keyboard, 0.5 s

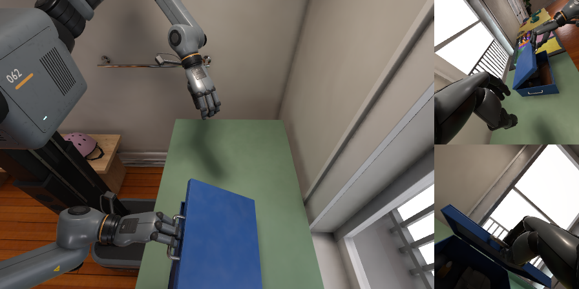R -118 553 181, 64 77 -3, 77 -64 -2, 0, tips 16 40 122, 24 50 124, 6 48 123, -13 51 121. L -59 454 544, 6 100 -8, -50 10 86, 44, tips 16 -16 124, 26 -77 125, 6 -77 125, -15 -77 121. Base. Camera 825, -2 76 65, 100 2 0

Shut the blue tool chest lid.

R> a18 f26 w1 l3
